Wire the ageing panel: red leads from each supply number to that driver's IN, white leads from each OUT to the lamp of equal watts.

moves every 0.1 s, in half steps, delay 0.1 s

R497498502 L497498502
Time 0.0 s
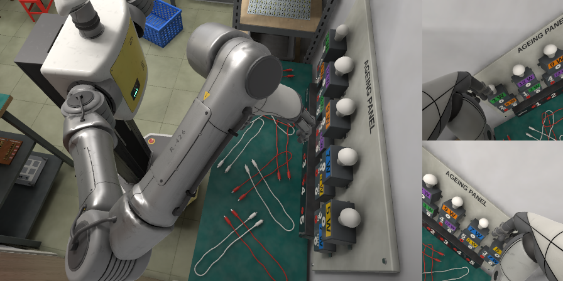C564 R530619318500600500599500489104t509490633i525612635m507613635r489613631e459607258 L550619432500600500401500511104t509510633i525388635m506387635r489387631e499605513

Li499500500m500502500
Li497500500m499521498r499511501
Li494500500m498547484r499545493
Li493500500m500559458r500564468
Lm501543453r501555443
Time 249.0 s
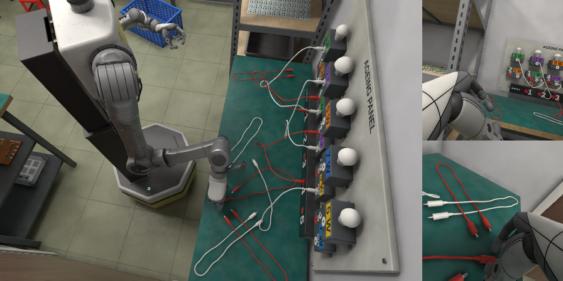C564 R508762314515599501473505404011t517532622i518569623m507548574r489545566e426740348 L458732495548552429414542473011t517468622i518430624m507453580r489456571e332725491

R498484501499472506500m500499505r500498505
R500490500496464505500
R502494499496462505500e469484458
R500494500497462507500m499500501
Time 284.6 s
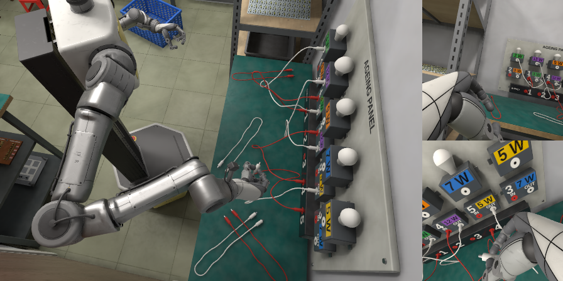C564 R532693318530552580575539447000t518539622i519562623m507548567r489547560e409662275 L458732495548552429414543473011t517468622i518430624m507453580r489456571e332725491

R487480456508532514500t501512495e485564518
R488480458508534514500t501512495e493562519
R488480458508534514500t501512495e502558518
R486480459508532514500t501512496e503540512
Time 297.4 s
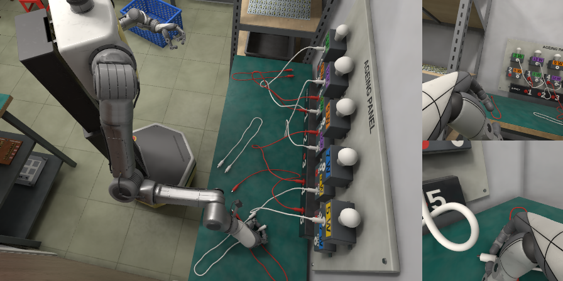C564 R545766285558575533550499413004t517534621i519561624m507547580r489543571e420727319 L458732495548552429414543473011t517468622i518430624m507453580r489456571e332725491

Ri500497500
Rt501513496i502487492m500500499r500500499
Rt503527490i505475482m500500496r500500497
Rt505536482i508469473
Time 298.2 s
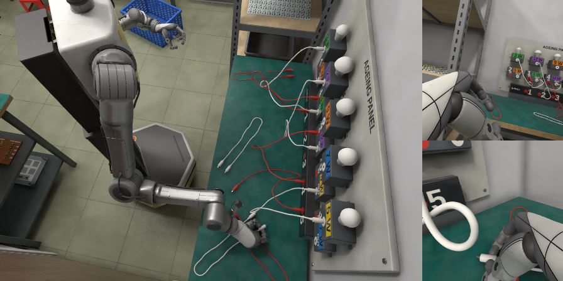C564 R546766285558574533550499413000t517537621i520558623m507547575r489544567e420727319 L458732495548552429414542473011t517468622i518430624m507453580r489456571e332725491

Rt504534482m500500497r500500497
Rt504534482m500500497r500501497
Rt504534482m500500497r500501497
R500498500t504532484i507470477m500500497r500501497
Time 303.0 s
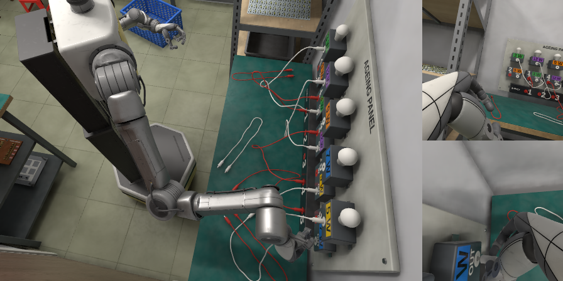C564 R572717270576555534479570432002t517535622i520558623m507549567r489546560e461706299 L458732495548552429414542473011t517468622i518430624m507453580r489456571e332725491

Rt501523491i504478486m500499502r500499502
Rt503534482i508469475
Rt503535481i508469474m500500501r499500500
R501498502t503536481m500501500r500501499
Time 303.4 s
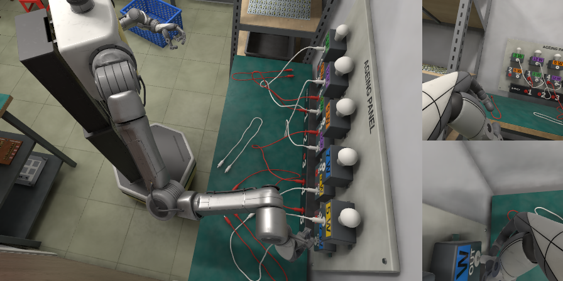C564 R572717270576555534479570432000t517536622i520557623m507548569r489546562e461706300 L458732495548552429414542473011t517468622i518430624m507453580r489456571e332725491

R506498499t503536481m500501499
R511498498t503535481
R513498499t503535480
R517498497t503535480
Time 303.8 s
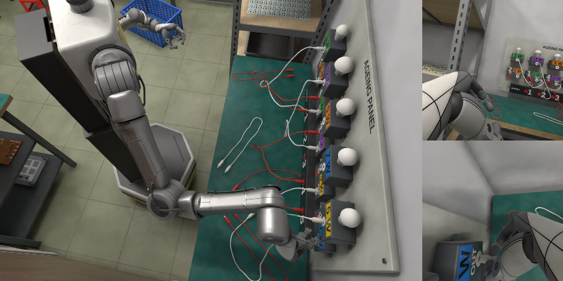C564 R572717270576555534479570432001t517536622i519558623m507549568r489547561e462705300 L458732495548552429414543473011t517468622i518430624m507453580r489456571e332725491

R520498497t503535481
R520500497t505535481
Rt504535481
Rt505535481
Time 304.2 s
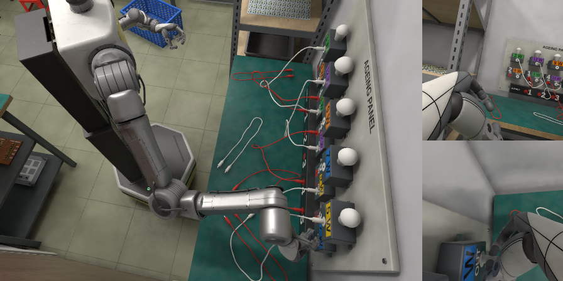C564 R574717270576555534479570432000t517537622i519558623m507549568r489547561e464704300 L457732495548552429414543473011t517468622i518430624m507453580r489456571e332725491

Rt504535480
Rt504535480
Rt503528487i506474482
R511498498t501510497i502490495
R509498499t500499500i500501500
R507498500
R501498502t500499500i500501500
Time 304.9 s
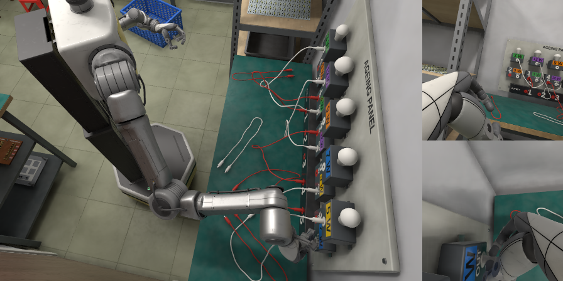C564 R575717270576555534480570432002t517536622i519559623m507549568r489547561e464704300 L458732495548552429414543473011t517468622i518430624m507453580r489456571e332725491

R489496502t500499500i500501500
R479492501t499497500i499503500
R468486498499498498500t499493500i499510500m500499504r500499503
R459482495498494497500t499494500m500499506r500498506e462500484
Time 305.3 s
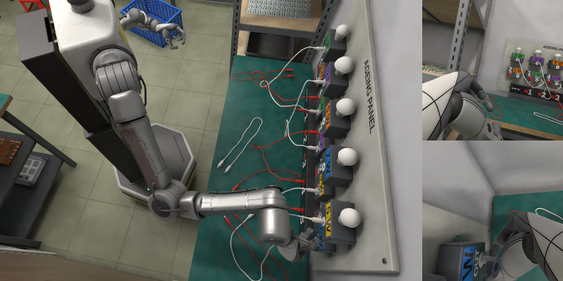C564 R572716269576555534480570432008t517532622i519563623m507549569r489546561e461705299 L458732495548552429414542473011t517468622i518430624m507453580r489456571e332725491

R456484497497484495500t500497500i499507500m500498508r500497507
R458486500495474491500t500501500m500499508r500498507
R463492504491468489500t501503500
R466494507490466487500r500500503
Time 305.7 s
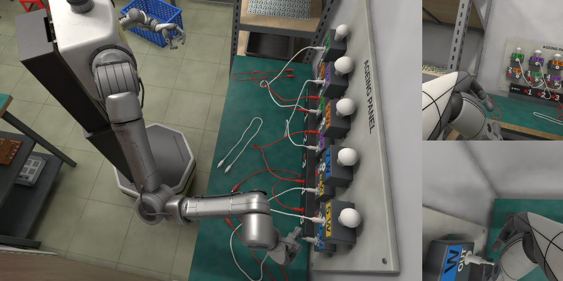C564 R563713270573553544496568426012t516530622i518570623m507547578r489543570e450706296 L458732495548552429414542473011t517468622i518430624m507453580r489456571e332725491

R468492508492466486500m500500502
R466494507493464488500
R468494508492464486500
R468494508492464486500
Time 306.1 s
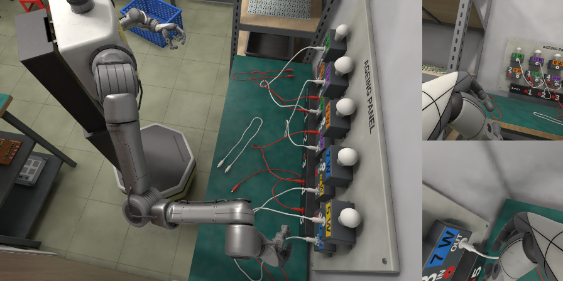C564 R556712272564549559522562424011t517532622i518570623m507546580r489544571e441706294 L458732495548552429414542473011t517468622i518430624m507453580r489456571e332725491

R468494508492464486500
R468492508492466486500
R469494507493466488500
R470494509493464488500
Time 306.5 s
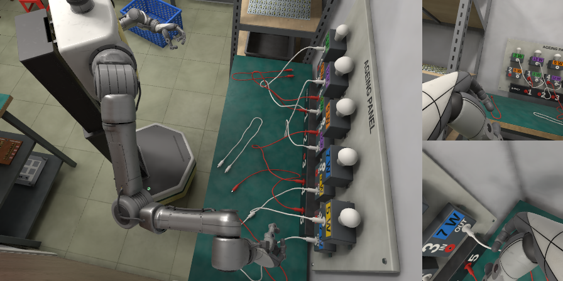C564 R549711274551548571548553430011t517532622i518570623m507546580r489544571e434705293 L458732495548552429414542473011t517468622i518430624m507453580r489456571e332725491

R469494510490464487500
R469492510490464487500
R469492510493464488500
R470492509492464486500
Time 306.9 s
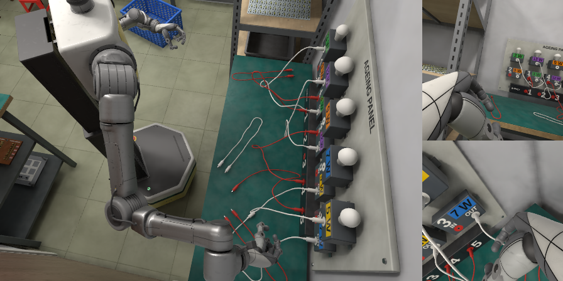C564 R542711276537549579567545441011t517532622i518570623m507546580r489544571e431703291 L458732495548552429414542473011t517468622i518430624m507453580r489456571e332725491

R471492511492466486500
R471492511493466488500
R470494512491464489500
R470492512490464487500
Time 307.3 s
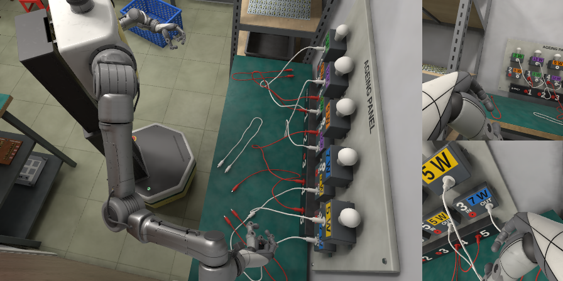C564 R535709278520551583584534458011t517532622i518570623m507546580r489544571e430701290 L458732495548552429414542473011t517468622i518430624m507453580r489456571e332725491

R470492512492464486500
R470492512493464488500
R470492512491464489500
R471492513490464487500
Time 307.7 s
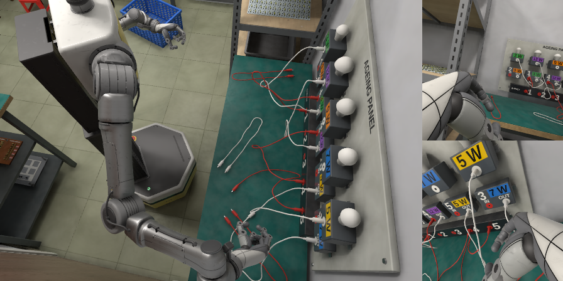C564 R528708281503556583595523481011t517532622i518570623m507546580r489544571e430699288 L458732495548552429414542473011t517468622i518430624m507453580r489456571e332725491

R471492513492464486500
R471492513493464488500
R472496512493466488500
R476504510493468488500
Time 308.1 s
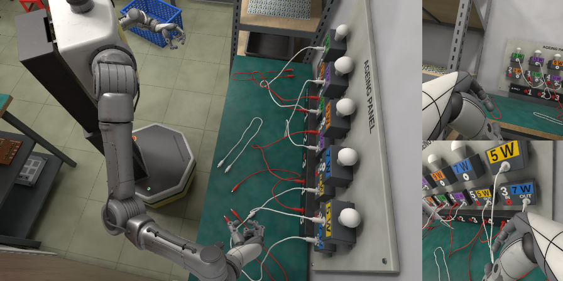C564 R520708283486563577599511509011t517532622i518570623m507546580r489544571e432697287 L458732495548552429414542473011t517468622i518430624m507453580r489456571e332725491

R484530508492470491500
R490560506492472491500e509492495
R495586503495476491500e512498500
R497602499495480491500
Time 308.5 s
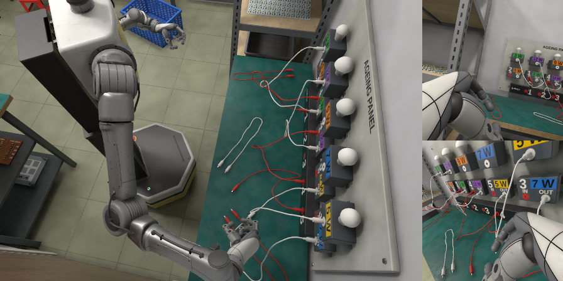C564 R517720284475568569595505530011t517532622i518570623m507546580r489544571e434696287 L458732495548552429414543473011t517468622i518430624m507453580r489456571e332725491

R501608502493480493500
R501606502493480493500
R501602502493480493500
R499594503493480493500
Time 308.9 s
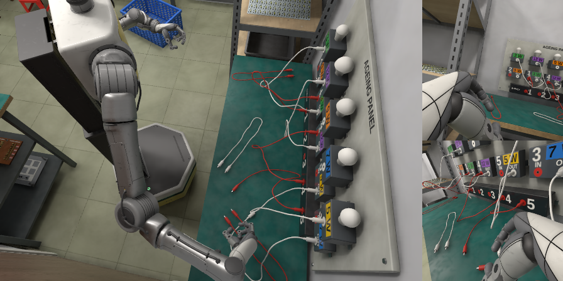C564 R518744284469572562590501544011t517532622i518570623m507546580r489544571e443701291 L458732495548552429414542473011t517468622i518430624m507453580r489456571e332725491

R498570501494486494500
R500542500495492496500
R498518501496496498500
R498502501497498499500
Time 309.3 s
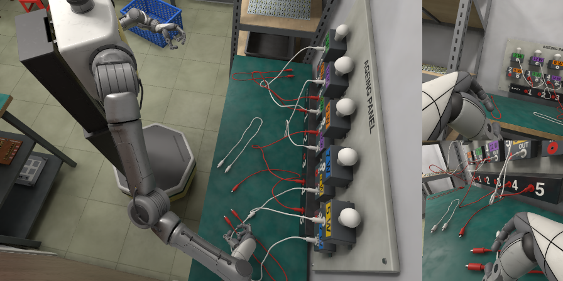C564 R518756284466574558586500550011t517532622i518570623m507546580r489544571e449702293 L458732495548552429414542473011t517468622i518430624m507453580r489456571e332725491

hold
hold
R494502509
R487508517
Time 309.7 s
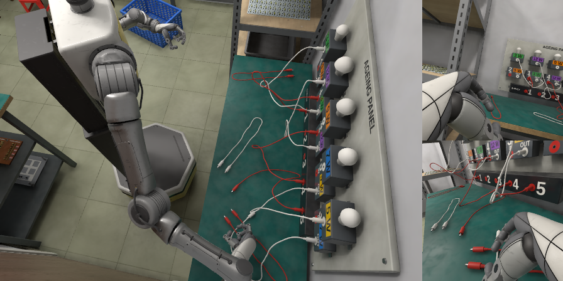C564 R518756284466574558586500551011t517532622i518570623m507546580r489544571e449702293 L458732495548552429414542473011t517468622i518430624m507453580r489456571e332725491

R480514529500498500500
R477520535
R479524534500498500500
R481524526500498500500
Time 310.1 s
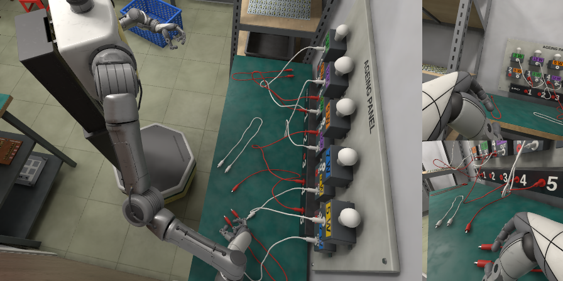C564 R514760290465575557586500552011t517532622i518570623m507546580r489544571e443706295 L458732495548552429414542473011t517468622i518430624m507453580r489456571e332725491

R490524514
R497522507
R499516503
R498510501
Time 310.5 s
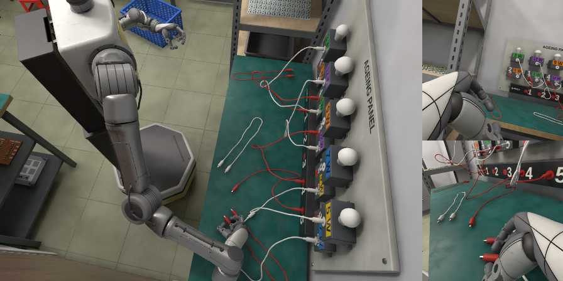C564 R512765292465574557585500552011t517532622i518570623m507546580r489544571e441709297 L458732495548552429414542473011t517468622i518430624m507453580r489456571e332725491

R498504501
Rr500500501
hold
Rt500502500i500499500
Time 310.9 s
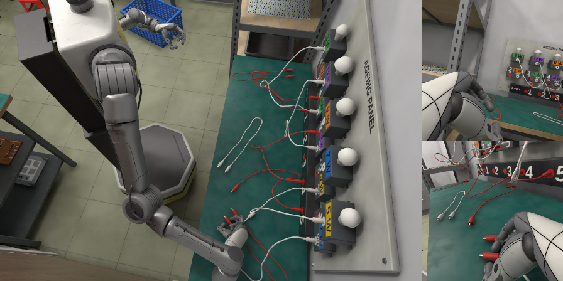C564 R512766292465575557585500552011t517532622i518570623m507546580r489543571e442710298 L458732495548552429414542473011t517468622i518430624m507453580r489456571e332725491

R498502501t501505500i501496500
hold
Rt501505500i501496500
Rt501505500i500496500
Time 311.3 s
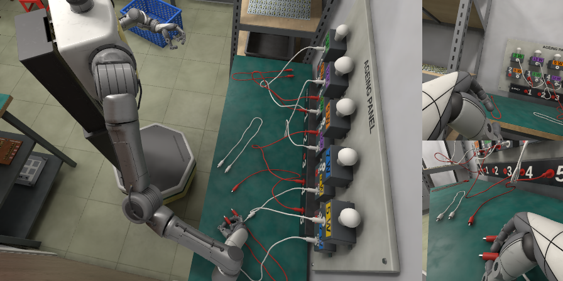C564 R512766292465575556585500552004t517536622i519566623m507547580r489543571e442710298 L458732495548552429414543473011t517468622i518430624m507453580r489456571e332725491

Rt501505500i500496500
Rt501505500i500496500
Rt501505498i501495498m500500499r500501500
Rt501510496i502490495m500500497r500500497
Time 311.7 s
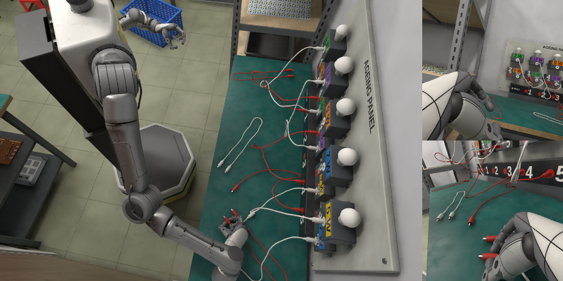C564 R512766292466575556585500552000t518539623i519564624m507547580r489543571e442710298 L458732495548552429414543473011t517468622i518430624m507453580r489456571e332725491

Rt501514494i502486493m500500496
Rt501514495r500500497
Rt501513495m500500497r500500497
Rt501513495m500500497r500500497
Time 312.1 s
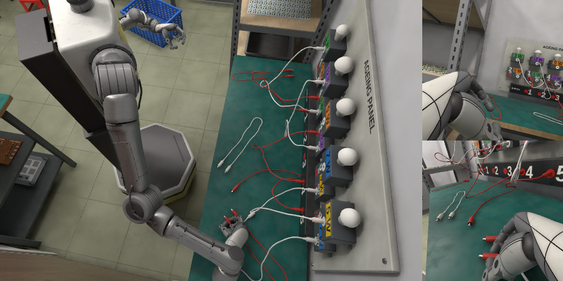C564 R512766293465575556585500553000t518540622i519563623m507547576r489544568e442710298 L458732495548552429414542473011t517468622i518430624m507453580r489456571e332725491

Rt501513495m500500497r500500497
Rt501513495m500500497r500500497
Rt501513495m500500497r500501497
Rt501513495m500500497r500501497
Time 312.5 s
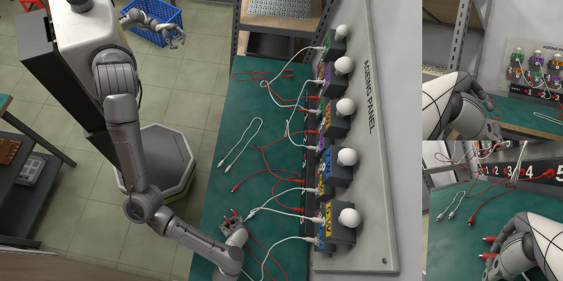C564 R512766292465575556585500553000t518540622i519563623m507547572r489544565e442710298 L458732495548552429414542473011t517468622i518430624m507453580r489456571e332725491

Rt501513495m500500497r500501497
Rt501513495m500501497r500501497
R497498499t501513495
R497492499t501513495m500501499r500501498
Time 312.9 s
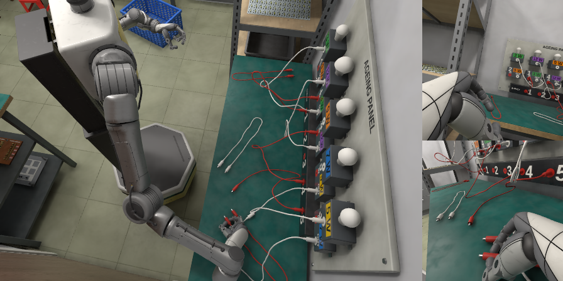C564 R512766292465575557585500553000t518540622i519563623m507548568r489546562e442710298 L458732495548552429414542473011t517468622i518430624m507453580r489456571e332725491

R497482499t501513495m500501499
R499462494500504500500t501513495
R500442486501508502500t501513495
R502424473501512502500t501513495
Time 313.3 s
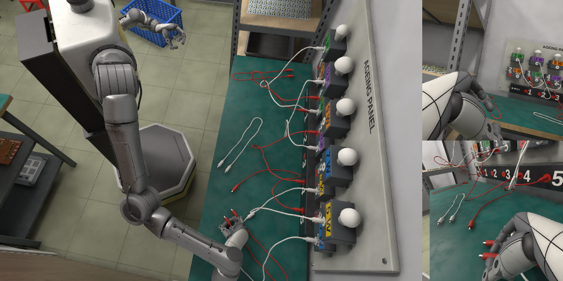C564 R512759291466574558587501550000t518540622i519563623m507548567r489547560e439708296 L458732495548552429414542473011t517468622i518430624m507453580r489456571e332725491

R503414463501518502500t501513495
R505420462502524503500t501513495
R504432469502530503500t501513495
R507452481502534503500t501513495
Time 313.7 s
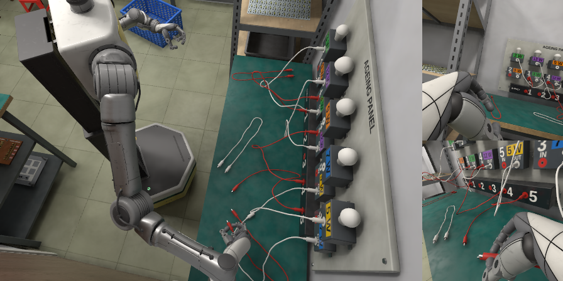C564 R514744283474573562593502537000t518540622i519563623m507548567r489547560e435703292 L458732495548552429414542473011t517468622i518430624m507453580r489456571e332725491

R506470491505536504500t501513495
R509478495505536504500t501513495
R507482496503538505500t501513495
R508480497502538503500t501513495
